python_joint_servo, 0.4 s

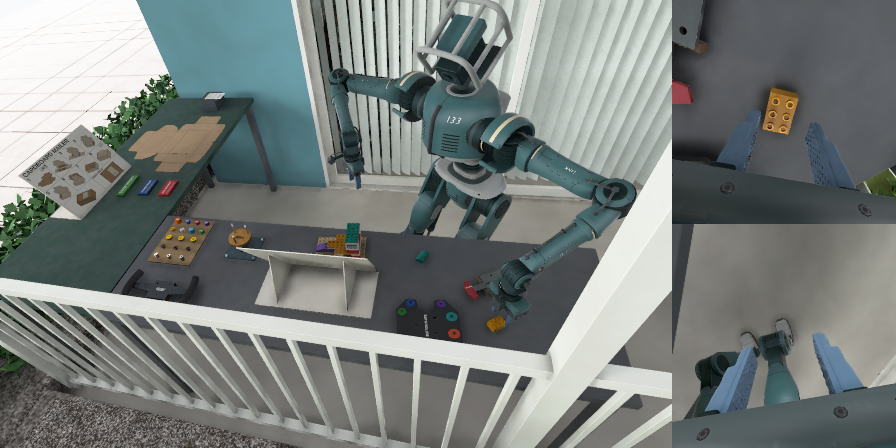R joints 99 66 -119 131 -101 72 75, 327 -252 117, 0 0 -100, -15 -99 0, 56. L joints 83 95 -109 105 84 -65 3, 311 504 64, 0 -1 -100, 15 99 -1, 46. Torso joints 411. Base. Camera 941 820 1129, -29 -64 -71, -84 53 -13
right.servo_j([1.735, 1.144, -2.072, 2.289, -1.760, 1.262, 1.310])
right.gripper.move(0.056)
left.servo_j([1.455, 1.659, -1.904, 1.835, 1.462, -1.136, 0.052])
left.gripper.move(0.046)
torso.move(0.411)
base.move(0.000, 0.000, 0.000)

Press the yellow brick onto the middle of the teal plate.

right.servo_j([1.735, 1.143, -2.072, 2.288, -1.760, 1.262, 1.310])
left.servo_j([1.432, 1.637, -1.922, 1.820, 1.457, -1.087, 0.053])
